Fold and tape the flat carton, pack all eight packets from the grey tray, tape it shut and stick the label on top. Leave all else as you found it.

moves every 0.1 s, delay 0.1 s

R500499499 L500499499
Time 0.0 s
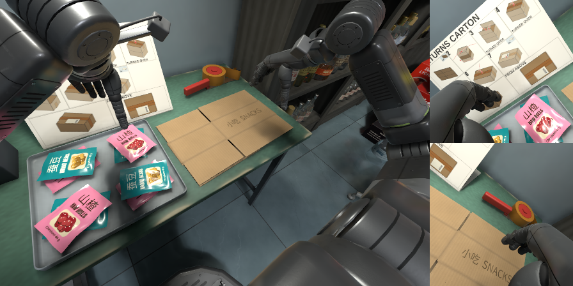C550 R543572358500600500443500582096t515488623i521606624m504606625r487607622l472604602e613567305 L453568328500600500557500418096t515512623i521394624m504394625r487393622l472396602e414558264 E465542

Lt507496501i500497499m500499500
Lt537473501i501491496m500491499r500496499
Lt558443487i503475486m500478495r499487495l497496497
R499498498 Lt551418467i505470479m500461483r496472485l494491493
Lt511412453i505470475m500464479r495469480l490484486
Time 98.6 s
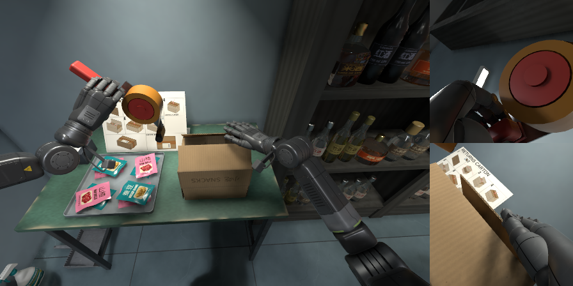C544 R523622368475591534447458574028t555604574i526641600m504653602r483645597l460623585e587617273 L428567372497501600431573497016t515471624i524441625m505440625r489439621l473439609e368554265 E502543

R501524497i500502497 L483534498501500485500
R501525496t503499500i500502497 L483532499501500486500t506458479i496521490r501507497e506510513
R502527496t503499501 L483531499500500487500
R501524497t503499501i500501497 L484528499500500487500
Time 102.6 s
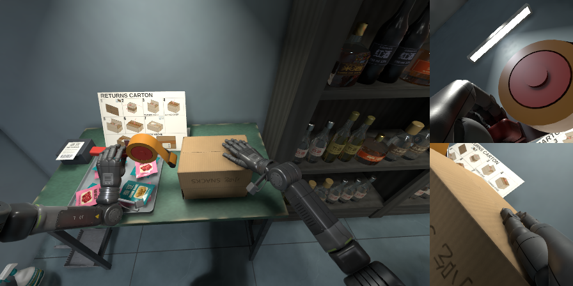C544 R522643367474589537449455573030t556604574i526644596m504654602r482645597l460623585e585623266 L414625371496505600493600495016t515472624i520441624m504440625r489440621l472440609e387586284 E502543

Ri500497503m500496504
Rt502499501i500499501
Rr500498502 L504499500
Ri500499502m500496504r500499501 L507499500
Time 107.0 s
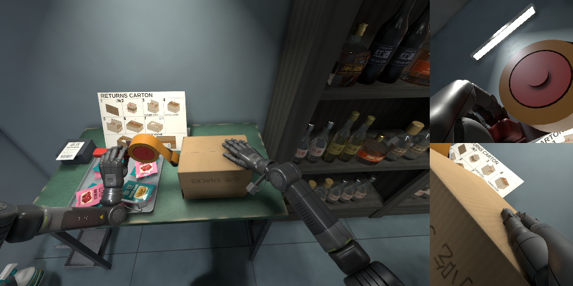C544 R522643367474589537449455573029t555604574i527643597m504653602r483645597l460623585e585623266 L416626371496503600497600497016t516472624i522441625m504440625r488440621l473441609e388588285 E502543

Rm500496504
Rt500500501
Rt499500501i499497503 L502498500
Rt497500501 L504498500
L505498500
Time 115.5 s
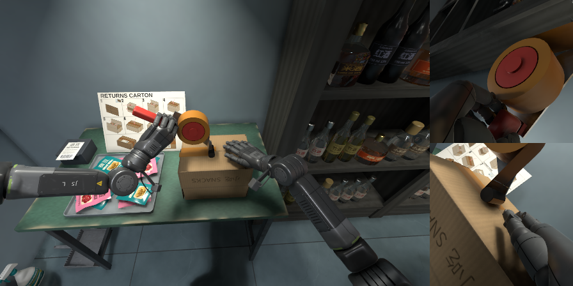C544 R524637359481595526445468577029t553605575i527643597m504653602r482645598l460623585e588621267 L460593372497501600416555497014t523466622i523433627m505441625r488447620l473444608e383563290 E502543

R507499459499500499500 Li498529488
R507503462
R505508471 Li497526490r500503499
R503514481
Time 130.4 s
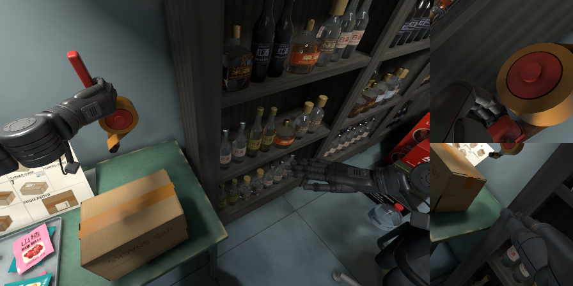C544 R571614318474596510418473550030t556604575i527644597m504654602r483645598l460623585e632585233 L419563364450504587413492451016t516470624i523438625m505440625r488442620l473443609e365553258 E502543

hold
hold
L491502518500499500500
L482506535500498500500
L477510543500497499500
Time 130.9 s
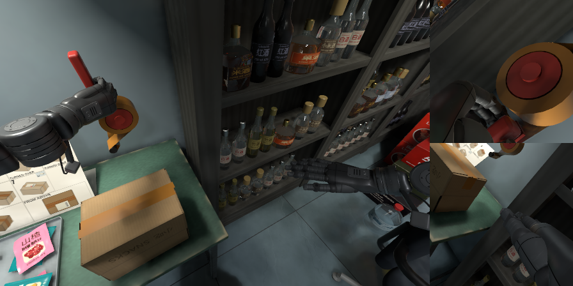C544 R571614318474596510418472550030t556604575i527644597m504654602r483645598l460623585e632585233 L418563366450504586414492450016t516470624i523438625m505440625r488442620l473443609e365553260 E502543

L480514539499496499500
L486521529497493497500i497523490
L492528519494489496500
L497533510492487494500
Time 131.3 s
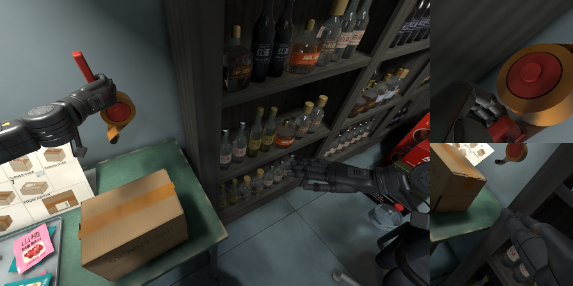C544 R571614318474596510418473550030t556604575i527644597m504654602r483645598l460623585e632585232 L410569382444506583417492445016t516470624i522438625m505440625r488442620l473443609e369555268 E502543

L499536506492485493500e512504524
L499538505492485492500
L499538505493485492500
L498539505493485491500
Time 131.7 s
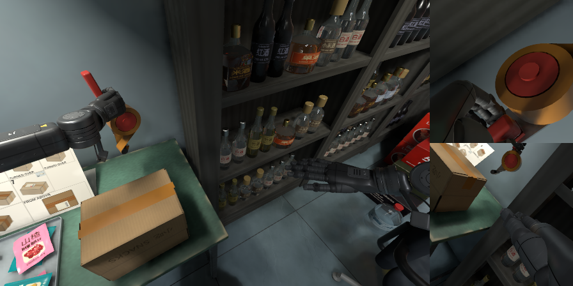C544 R571614318474596510418473550030t556604575i527644597m504654602r483645598l460623585e632585233 L408587385429523567431492428016t517470624i520438625m505440625r488443619l473443609e375558280 E502543

L498538505493485491500t503461481r500506497
L498538506493485491500
L498539506493485491500
L498539506494485490500e519514519
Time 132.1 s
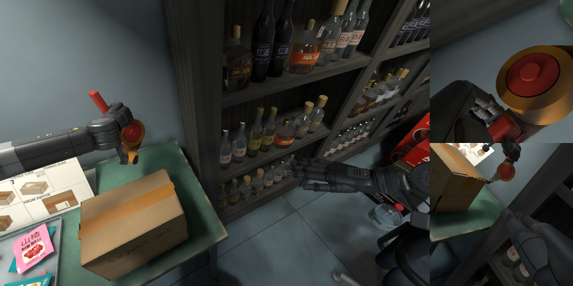C544 R571614318474596510418473550030t556604575i527644597m504654602r483645598l460623585e632585233 L406604387420538547446492416016t517470624i520438625m505440625r488443619l473443609e382564289 E502543

L498540505495485489500e519513518
L498540505496486489500e519514516
L497540505496486488500
L497535505496487487500
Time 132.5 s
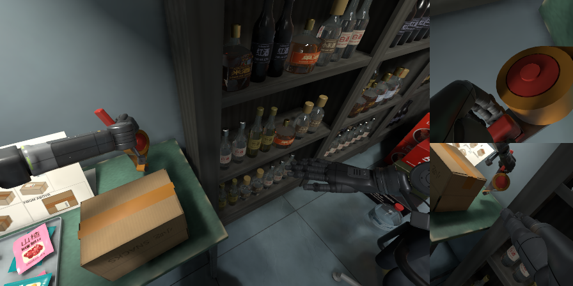C544 R571614318474596510418473550030t556604575i527644597m504654602r483645598l460623585e632584232 L405622389419552527464491407016t517470624i520438625m505440625r488444619l473443609e390570296 E502543

L497531504496488487500
L498524503496489486500t502462481r501504498
L499520501496489485500
L500518499497490485500
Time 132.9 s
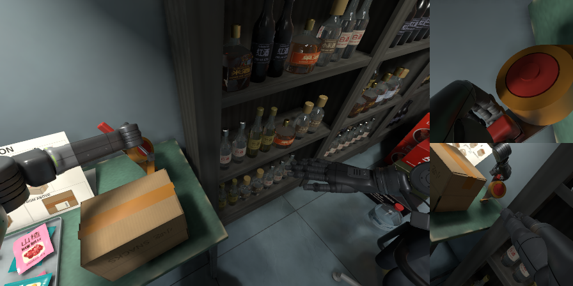C544 R571614318474596510418473550030t556604575i527644597m504654602r483645598l460623585e632585232 L404636390427568509479490403016t515469624i520438625m505439625r488442620l473443609e396575299 E502543

L500517499497491484500i500523490l498501500
L499517499497491484500
L499516499497491484500
L500517497498490485500i494521491l501501499
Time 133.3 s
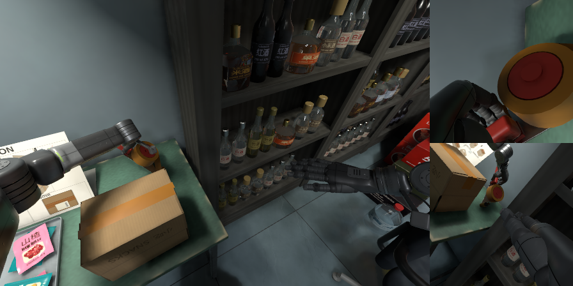C544 R571615318474596510418472550030t556604575i527644597m504654602r483645598l460623585e632585233 L405643390442581497489489401016t515470624i526439625m505439626r488440620l472441610e397577299 E502543

L500516497498489486500
L500514497499488487500
L500514497500487488500l501504499e505504502
L501514497501485489500
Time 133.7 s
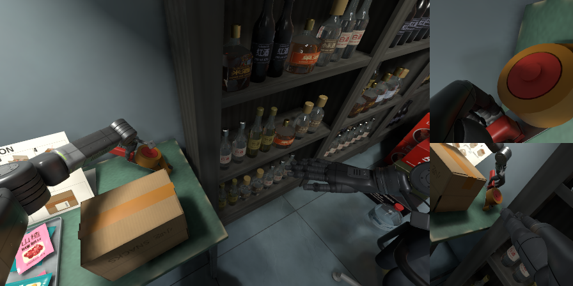C544 R571614318474596510418472550030t556604575i527644597m504654602r483645598l460623585e632585232 L405651389461591486501485401016t515469624i519438625m505439626r488440620l472441609e400580300 E502543

L501514496501484490500
L501514495501484490500
L500514495501484490500
L500514496502485490500
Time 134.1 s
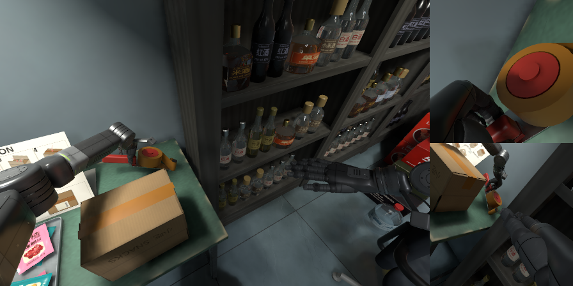C544 R571615318474596510418472550030t556604575i527644597m504654602r483645598l460623585e632585232 L407657387479596480520484403016t515469624i518438625m505439626r488441620l472442609e402583300 E502543

L501514496502486490500
L500515496503488490500i502522491l503502499
L500516496503490490500
L498517496503492490500
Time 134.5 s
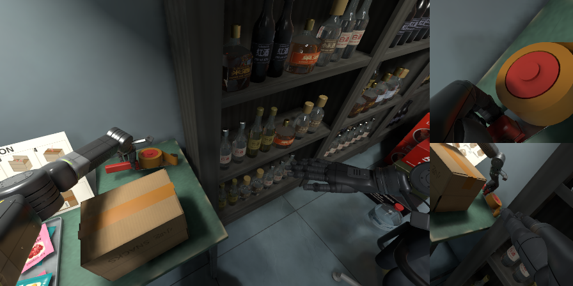C544 R571615318474596510418472550030t556604575i527644597m504654602r483645598l460623585e632585233 L408665386500598480537482409016t516470624i521438625m505439626r488441619l473443609e403588299 E502543

L499516497503494490500
L499510498502497494500
L500505498500500497500
Lt503459480i497519492r500504499l499499500
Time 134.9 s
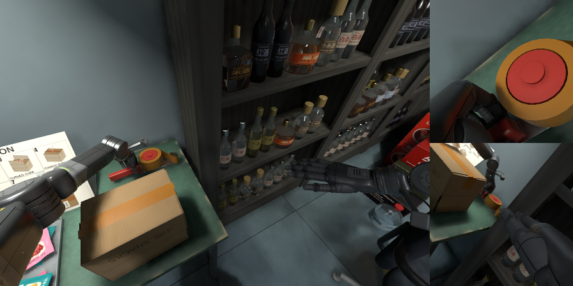C544 R571614318474596510418472550030t556604575i527644597m504654602r483645598l460623585e632585233 L408670385512598485542481411016t516471624i523440624m505441625r488443619l474444608e403590298 E502543

hold
L500503499
hold
hold
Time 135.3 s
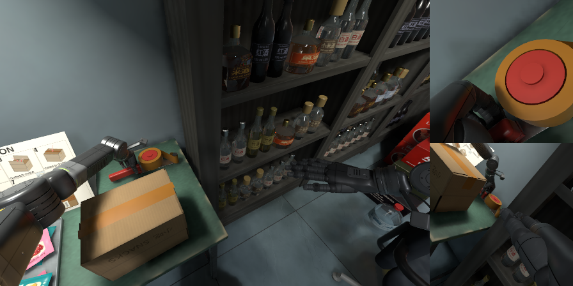C544 R571615318474596510418472550030t556604575i527644597m504654602r483645598l460623585e631585233 L408670386513598485541481411016t515471624i519440624m505441624r488443619l473443608e403590298 E502543

L499500500500500500500
hold
hold
hold
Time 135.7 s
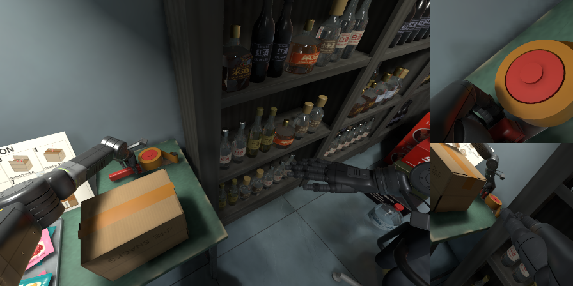C544 R571614318474596510418472550030t556604575i527644597m504654602r483645598l460623585e631585233 L408669386513598486541481411016t515471624i519440624m505441625r488443619l473443608e403590297 E502543

L499500500500500500500
hold
hold
L500500499
hold
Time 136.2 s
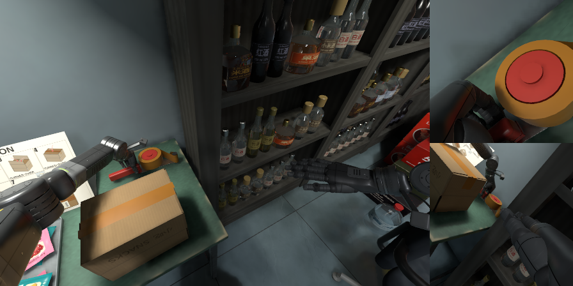C544 R571614318474596510418472550030t556604575i527644597m504654602r483645598l460623585e631585233 L408669386513598486541482410016t515471624i519440624m505441625r488443619l473443608e402590297 E502543

Lt501478493i501510497m500504499r500502499
Lt500501500i500501500m500501500r500501500
Li500499500m500499500r500499500l500499500
Lt500501500i499498500m500498500r500498500l500498500
Lt500500499i500498500m500497500r500497500l500497500
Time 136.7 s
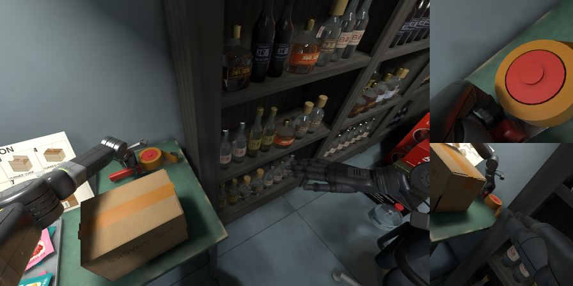C544 R571615318474596510418472550030t556604575i527644597m504654602r483645598l460623585e632585233 L408670386513598486541482411020t515475625i519439625m505440625r488442619l473442608e403590297 E502543

Lt500501499i500497500m500497500r500496500l500496500
Lt500506499i500491500m500491500r500490502l500490501
Lt500512500i501485501m500486501r500487502l499487501
Lt500509500m500487500r500486502l500487501
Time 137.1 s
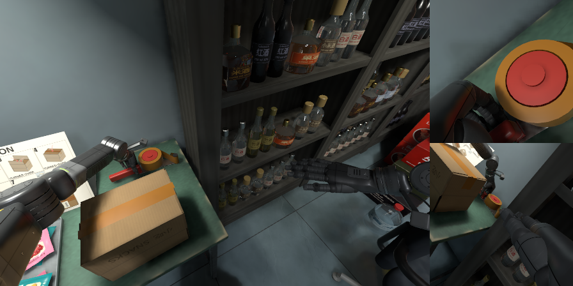C544 R571614318474596510418472550030t556604575i527644597m504654602r483645598l460623585e632585233 L408670386513598486541481411026t515476624i519435625m505436625r488437619l473437608e403590297 E502543

Lt500504500i502494500m499492500l500488500
Li501499500r500495501
Li501500500
Lr500499500
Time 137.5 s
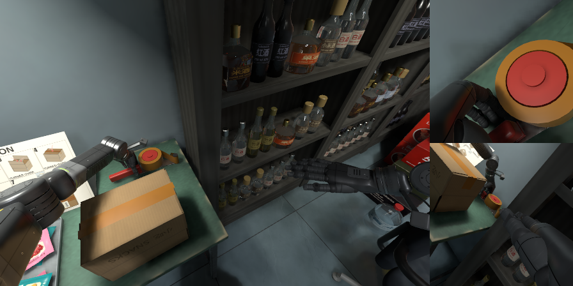C544 R571615318474596510418472550030t556604575i527644597m504654602r483645598l460623585e632585233 L408670386513598486541481411046t515484624i521423625m504423625r488423622l473421609e403590297 E502543

Lt500500501
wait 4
L500499500498500500500
hold
L501499501
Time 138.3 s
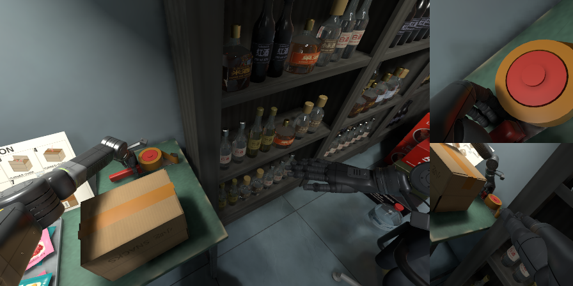C544 R571614318474596510418472550030t556604575i527644597m504654602r483645598l460623585e632585233 L408670386513598485541481411046t515484625i521423625m504423625r488423622l473420609e403590297 E502543

hold
L500499500500500500500
hold
L499489497
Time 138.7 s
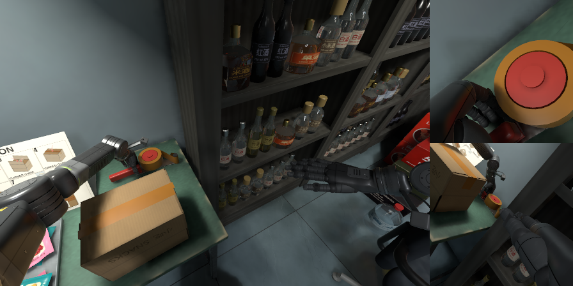C544 R571615318474596510418472550030t556604575i527644597m504654602r483645598l460623585e632585233 L408670386513598484541480411046t515484625i521423625m504423625r488423622l473420609e404590298 E502543

L498472495
L497457494
L499450496
L499447498499500500500
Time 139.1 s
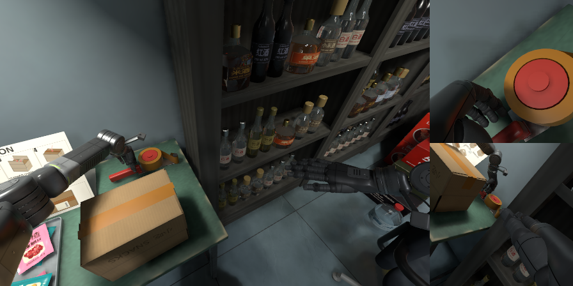C544 R571615318474596510418472550030t556604575i527644597m504654602r483645598l460623585e632585233 L408658384513598484541480411046t515484625i521423625m504423625r488423622l473420609e395584295 E502543

L500447500
L500458500e490481499
L500478499
hold
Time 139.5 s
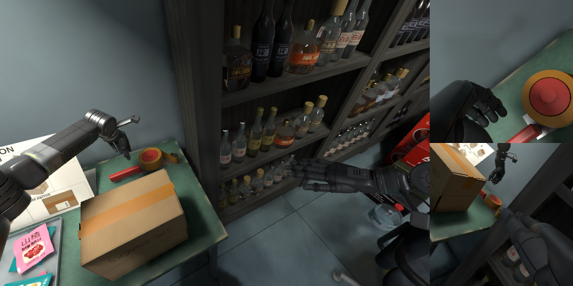C544 R571614318474596510418472550030t556604575i527644597m504654602r483645598l460623585e632585233 L408640385513598484541480411046t515484625i521423625m504423625r488423622l473420609e392578294 E502543

L500500499
hold
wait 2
B498500503
B491501513
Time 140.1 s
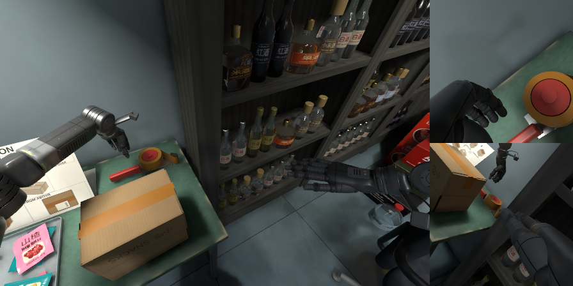C544 R571614318474596510418472550030t556604575i527644597m504654602r483645598l460623585e632585233 L408639384513598483541479411046t515484625i521423625m504423625r488423622l473420609e391577294 E502543

B481502527
B470503542
B461503554
B453503564
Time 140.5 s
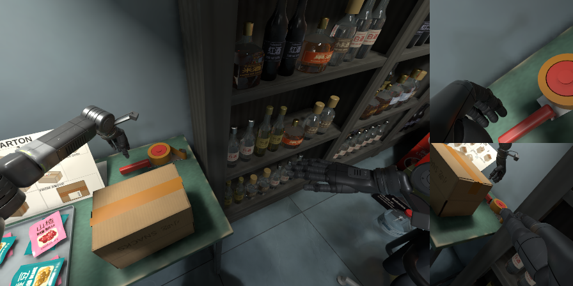C544 R570615317474596510418473550030t556604575i527644597m504654602r483645598l460623585e631584230 L408639383513598483541479411046t515484625i521423625m504423625r488423622l473420609e390577292 E502543

B448502572
B445502577
B445502578
B447503575
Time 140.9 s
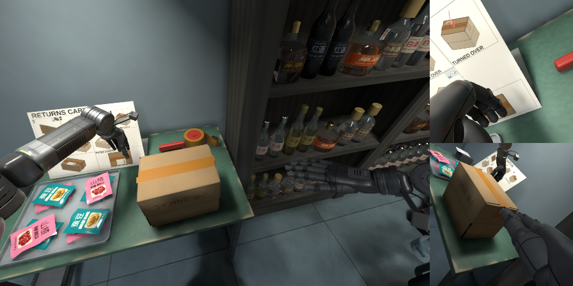C544 R571614318474596510418473550030t556604575i527644597m504654602r483645598l460623585e632584233 L408639384513598483541479411046t515484625i521423625m504423625r488423622l473420609e390577289 E502543

B450503571
B455502563
B462502553
B472502540
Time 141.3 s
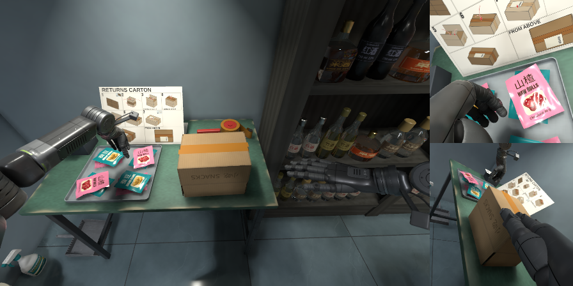C544 R571614319474596510418473550030t556604575i527644597m504654602r483645598l460623585e632585233 L408639385513598483541479411046t515484625i521423625m504423625r488423622l473420609e392577295 E502543

B482502526
B492501512
hold
hold
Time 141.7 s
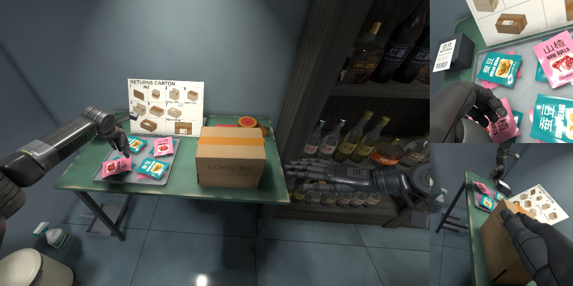C544 R571614319474596510418472550030t556604575i527644597m504654602r483645598l460623585e632585234 L408639385513598483541479411046t515484625i521423625m504423625r488423622l473420609e392578296 E502543

hold
hold
hold
hold
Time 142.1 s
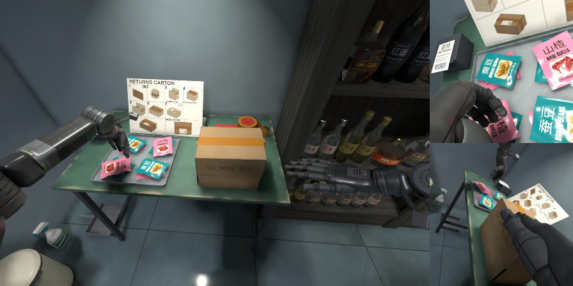C544 R571614318474596510418472550030t556604575i527644597m504654602r483645598l460623585e632585232 L408639384513598483541479411046t515484625i521423625m504423625r488423622l473420609e391577294 E502543

hold
hold
Lt500499500i500499500
Lt516493500i501489500m500496501r500499500
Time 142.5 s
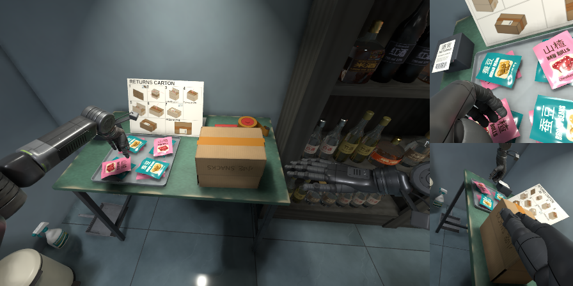C544 R571614318474596510418472550030t556604575i527644597m504654602r483645598l460623585e632585233 L408639384513598483541479411046t515484625i521423625m504423625r488423622l473420609e391577294 E502543

Lt541473493i502469496m500480503r499488501l498496500
Lt552451478i504446481m500456498r497466498l495485496
Lt537436461i504451476m501440485r496448487l492475491
Lt501434454i504468479m501451480r496448476l491470484
